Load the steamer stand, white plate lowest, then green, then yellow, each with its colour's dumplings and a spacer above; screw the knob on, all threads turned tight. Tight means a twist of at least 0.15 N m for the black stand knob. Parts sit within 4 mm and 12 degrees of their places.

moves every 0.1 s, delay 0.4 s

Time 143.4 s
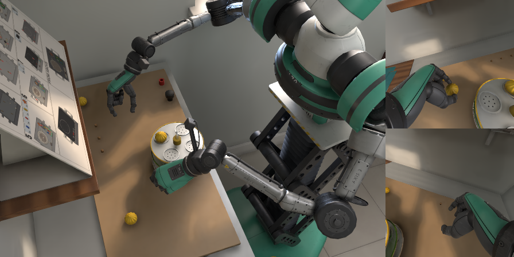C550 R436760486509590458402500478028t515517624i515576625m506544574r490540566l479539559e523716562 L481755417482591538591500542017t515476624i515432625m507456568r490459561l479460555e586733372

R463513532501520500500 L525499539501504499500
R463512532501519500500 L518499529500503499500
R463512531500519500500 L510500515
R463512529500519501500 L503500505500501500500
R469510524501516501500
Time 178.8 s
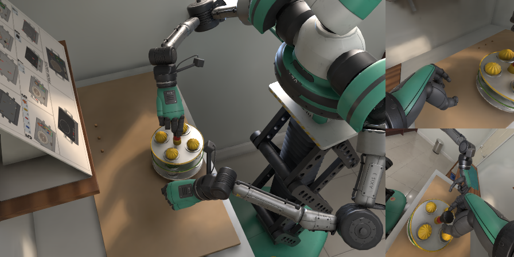C550 R485742451499600500540501408023t515520624i515574625m507543573r491540563l478539557e505712545 L488764405494591541599499516028t515483624i515424625m506456574r490460566l479461559e596726361

R500499500501485500500i500495500
R500500500501494500500t500499500i500494500
R501500500500500500500t500499500i500494500
R501501500500521501500t500504499i500496499
R500502500500542501500t501511498i501493498m500500498r500500498l500500499
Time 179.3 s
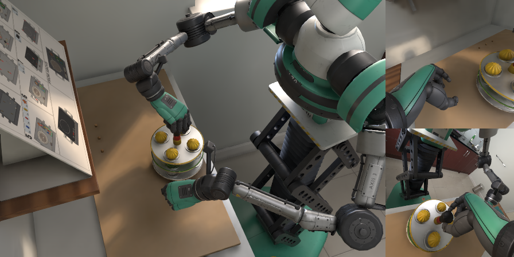C550 R485742451500600500590500457018t515523625i515570626m506543574r490541566l479539559e498712529 L488764405494591541599499516028t515483624i515424625m506456574r490460566l479461559e596726361

R499501501500553500500t501516497i501490497m500500497r500500497l500500497
R499500501499555499500t502515497i501489497
R500500501499555500500i501488497m500500497r500500497l501501497
R500500500500555500500m500500497r500500497
R500500500500556500500m500500497l501501498
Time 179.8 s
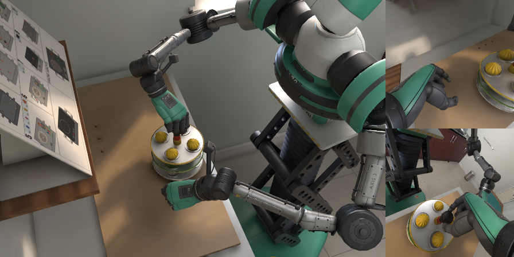C550 R485743450499600501560501420016t514524624i515567625m506543572r490540565l479539558e503713540 L488764405494591542599499516028t515483624i515424625m506456574r490460566l479461559e596726361

R501500500499556500500m500500497r500500497l500500498
R501500500499555501500
R500500499500555501500t503513497m500500497r500501497l500500498
R500500499500555500500
R500499499500552500500
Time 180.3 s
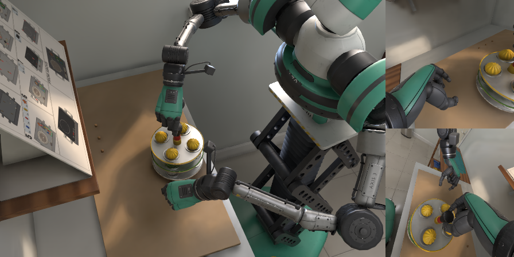C550 R485743451500600500465500406016t514525624i515568625m506543568r490540561l479540554e510711554 L488764405494591542599499516028t515483624i515424625m506456574r490460566l479461559e596726361

R500499499500534501500m500501498r500501498l500501499
hold
hold
hold
R500499500501501500500t502507499i501494499
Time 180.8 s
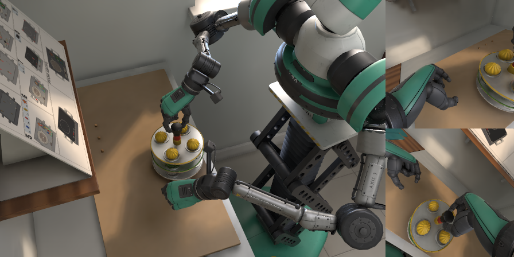C550 R485743451500600499405499468016t513525624i515567625m506544564r490542557l478541552e510723540 L488764405494591541599499516028t515483624i515424625m506456574r490460566l479461559e596726361

R500498500501498500500t499500500i500499500
R500499499501479500500t500499500i500501500
R500499499500458500500t500499500i500501500
R501499501500446500500t500499500i500502500
R500499502500444500500t499498500i500503500
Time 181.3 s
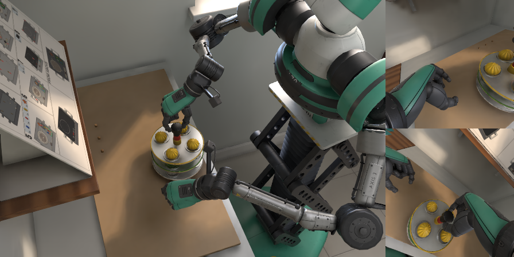C550 R485743451500600500406500467017t514524624i515568626m506544563r490542556l478541551e510723539 L488764405494591541599499516028t515483624i515424625m506456574r490460566l479461559e596726361

R499500501499444499500
R499500499499444499500i500502500
R500499499499443500500m500500501r500500501l500500501
R500499499499443500500t501500500m500499506r500500503l501498503
R500499500500444499500m500500506r500499503l501498505
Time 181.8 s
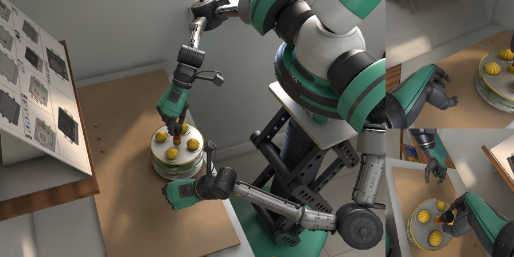C550 R486743451500600501466501406022t514521625i514572626m506544563r490542556l478541551e510711554 L489764405494591541599499516028t515483624i515424625m506456574r490460566l479461559e596726361

R501499500500444499500m500500506r500498507l500500504
R501499500500444499500m500500505r500499505l500500503
R501500500500447500500t501503500i501495500m500500505r500500505l500499504
R500500500501465500500t501506500i501493500
R500500500501484500500
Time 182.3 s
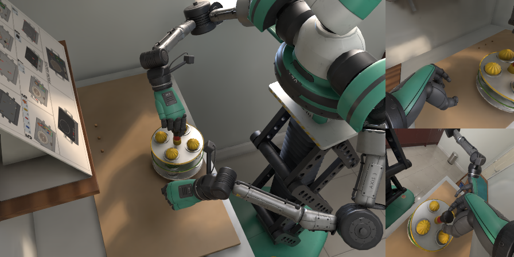C550 R486742451500600500570500428023t514520625i515573626m506544570r490540562l478540556e502712540 L488764405494591541599499516028t515483624i515424625m506456574r490460566l479461559e596726361

R501500501501494500500t500501500i500498500
R501500501500500500500t500505499i501493498l501500499
R500501500500521500500t500510498i501489497m500500497r500500497l501500497
R500501500500544500500t501514496i501487496
R500501501500555500500m500500497r500500497l501500497
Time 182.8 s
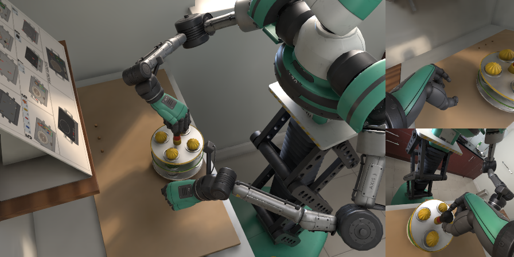C550 R486742451500600500594500465018t515523625i515569626m506544574r490541566l478539560e497712527 L488764405494591541599499516028t515483624i515424625m506456574r490460566l479461559e596726361

R500500501500557500500t501514497i501487497m500500497r500500497l501500497
R499500500500557500500i502487497m500500497
R499500500499557501500m500500497r500500497l500500498
R500500500499556501500
R500500500499556500500m500500497r499500497l500501498
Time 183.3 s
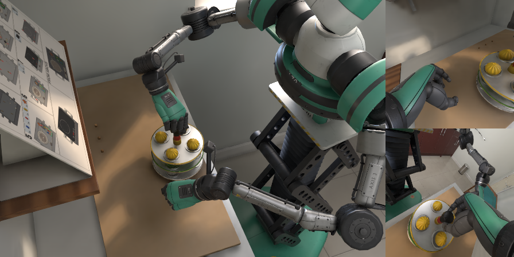C550 R486743451500600501538501408016t514525624i515568625m506544569r491540561l480539555e504712543 L488764405494591542599499516028t515483624i515424625m506456574r490460566l479461559e596726361

R500501500499557500500
R500500500500557500500m500500497r500501498
R500500500500557500500l500501499
R500500500500554500500t501509498i501489498r500501499
R500499500501536501500t500503499i500497499m500500501r499500500
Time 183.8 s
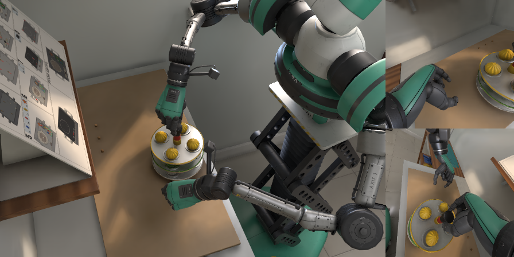C550 R486743451500600500441500419016t514525624i515568625m506544565r490540558l479540552e510711554 L488764405494591541599499516028t515483624i515424625m506456574r490460566l479461559e596726361

R500499499501512500500t500499500i500501500r500499501l500499501
R500499500501481500500i500502500
R500499500501457500500t501499500i500502500
R500499501501446500500t500499500i500503500
R500500501500444500500t500497500i500503500
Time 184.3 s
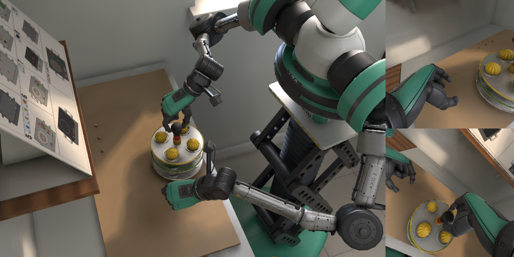C550 R485743450500600499405499468018t514523624i515569625m506544565r490541557l478540552e509722540 L488764405494591542599499516028t515483624i515424625m506456574r490460566l479461559e596726361

R500500500500444500500t500498500m500500501
R500499500500444500500m500500505r500500502l500500502
R499499499499443499500m500500506r499501505l500501504
R500499499499443499500m500500506l500500504
R500499500499443499500m500500504r500500504l500500503
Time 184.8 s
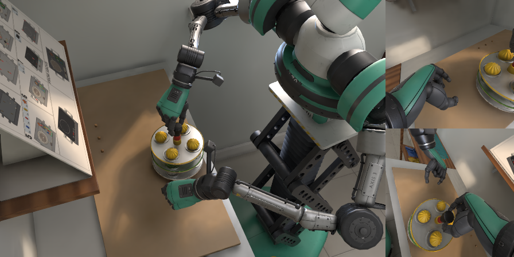C550 R486743451499600501475501403023t514520624i515573626m506544566r490540558l478540553e510710554 L488764405494591541599499516028t515483624i515424625m506456574r490460566l479461559e596726361

R501499500500444499500r500499503
R501499500501444499500m500500502r500500502l501500502
R501499500501447500500t501503500i500497500r500500502l501499502
R501499499500464500500t501505500i500495500
R500499500500484500500i500494500
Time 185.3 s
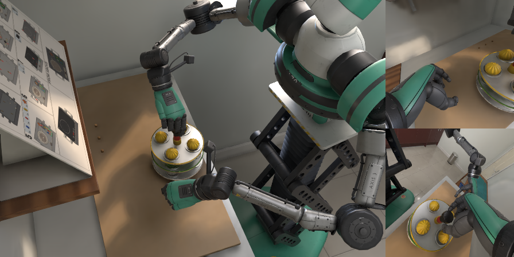C550 R485742451499600500562500421023t514520624i515573626m506543573r490540564l478540557e502711541 L488764405494591541599499516028t515483624i515424625m506456574r490460566l479461559e596726361

R500499501501494500500t500499500i500494500
R501500501501500500500t499501500i500498500
R500501500500521500500t500506499i501493498m500500499r500500499l500500499
R500502500500544500500t501513497i502490497m500500497r500500497l501500498
R500501501500555500500t502514497i502488497l501500497
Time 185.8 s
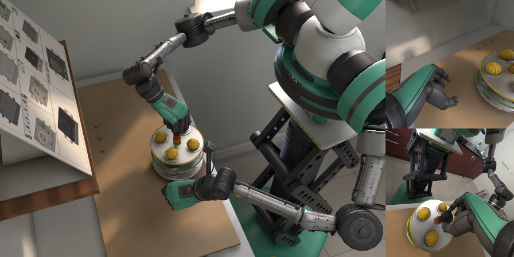C550 R486742451500600500594500465019t515522625i515569626m506543574r490540566l479539559e497711527 L488764405494591541599499516028t515483624i515424625m506456574r490460566l479461559e596726361

R500500501500557500500i501489497m500500497r500500497e518494547
R500500501499557500500t503513497i501488497m500500497r500500497l501500497
R500500501499557500500m500500497r500500497
R500500500499556500500m500500497r500500497l500500498
R501500500499555500500m500500497r500500497l500500498
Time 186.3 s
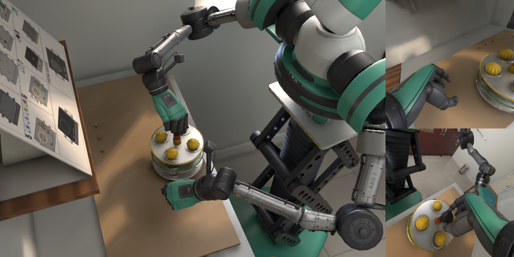C550 R485743451500600501539501408016t514525624i516567625m506543571r490540563l479539556e503711544 L488764405494591542599499516028t515483624i515424625m506456574r490460566l479461559e596726361

R501500500499556500500
R501500500500557500500m500500497r500501498l500501498
R501500499500557501500
R500500499500555501500
R500499499500537501500m500501498r500501499l500501499
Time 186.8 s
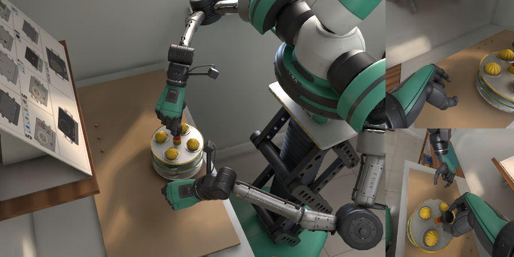C550 R485743451500600500443500418016t514525624i516568625m507543566r490540559l479539553e509709554 L488764405494591541599499516028t515483624i515424625m506456574r490460566l479461559e596726361

R501499499500516501500
hold
Rt504513498m500501500r499501499l500501500
Rt504510498i501490497
R500499499500501500500t501504499i500496499r500501500
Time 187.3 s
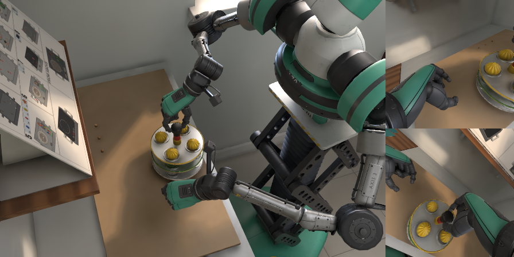C550 R485743451499600499405499468016t514525624i515567625m507544563r490541557l478541551e508721541 L488764405494591541599499516028t515483624i515424625m506456574r490460566l479461559e596726361

R500499500500499499500t499500500i500501500m500499500r501499501l500499500
R500499500501481500500t499499500
R500499500501459500500t500498500i500502500
R501499500500447500500t500498500i500502500
R500499501499444500500t500498500i501503500
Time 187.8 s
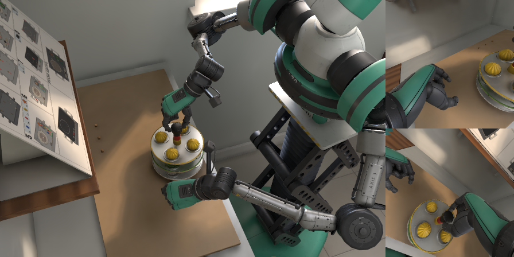C550 R485743451500600499405500468018t514523624i515568625m507545563r490542557l478541551e508721540 L488764405494591541599499516028t515483624i515424625m506456574r490460566l479461559e596726361

R500499501499444500500t500499500i500503500m500500503r500500502l501500501
R499499500499444499500m500499504
R499499499499444499500t501500500m500500506l501499505
R499499499499444499500m500500506r499500502l500499504
R500499500500443500500m500500506
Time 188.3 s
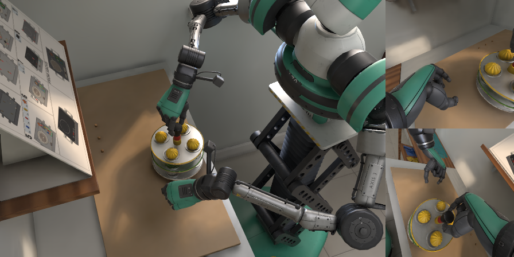C550 R486742451499600501464501407023t514521624i516572625m507544563r491541558l478540551e509709554 L489764405494591541599499516028t515483624i515424625m506456574r490460566l479461559e596726361

R501500500500443500500m500500504r499500502l500500502
R501500500500444500500m500500503r500500502
R501499500500446499500t500502500i500498500r500499505l501500503
R500499500501463500500t500505500i500495500
R500500500501483500500i500495500r500500503
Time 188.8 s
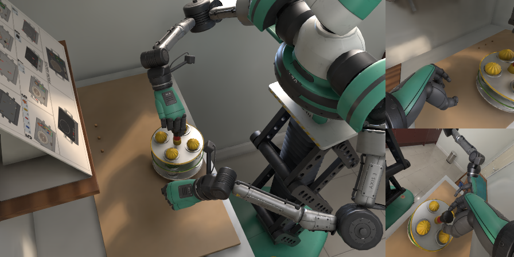C550 R485742451499600500561501420023t515521624i515573625m507543573r490541561l478539556e502710541 L488764405494591541599499516028t515483624i515424625m506456574r490460566l479461559e596726361

R500500501501494500500t500499500i500495500l500500501
R500500501500499500500t500501500i500499500
R500501500500518500500t501506499i501495499r500500499
R500501500500541500500t501510498i501490498m500500497r500500497l500500497
R500501501500554500500t501508498i501492498
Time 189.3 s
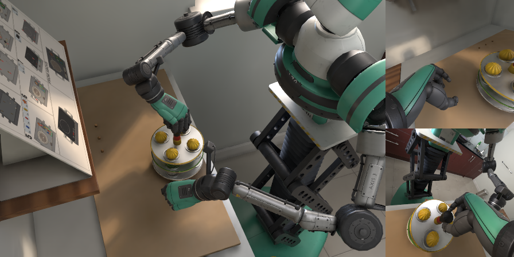C550 R486742451500600500593500464019t515522624i515569626m507543574r490540566l479539560e497710528 L488764405494591541599499516028t515483624i515424625m506456574r490460566l479461559e596726361

R500501501500557500500t501509498i501491498m500500497r500500497l501500497
R500500501500558500500t501510498i501490497m500500497r500500497l501501498
R500500501500557500500t502511498i501489497m500500497r500500497l501501498
R501500500499556500500t503512498i502487497m500500497r500500497l500500498
R501500500499555501500i502487497m500500497r500500497l500500498
